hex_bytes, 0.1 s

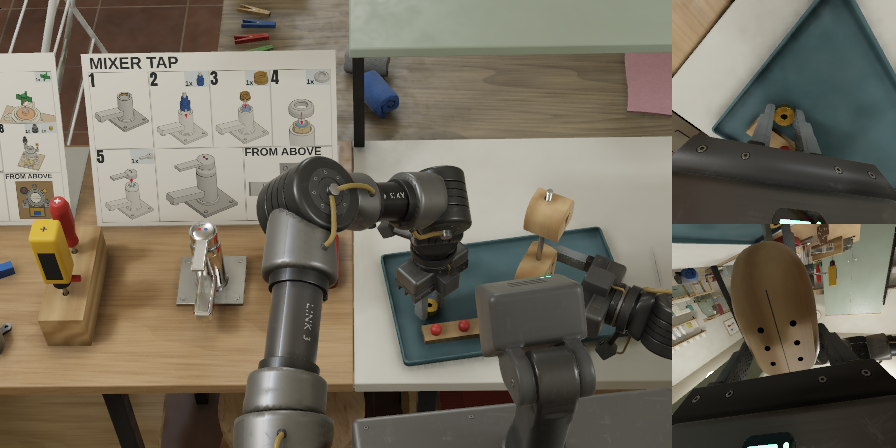R 253 1233 967, -87 1 49, -49 0 -87, 84. L 113 1387 1023, 0 100 0, 78 0 63, 26. Base. Camera 1409, -2 76 65, 100 3 0

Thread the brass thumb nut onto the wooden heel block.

80080080080080080053880F7D07068007FF773FFF800800800
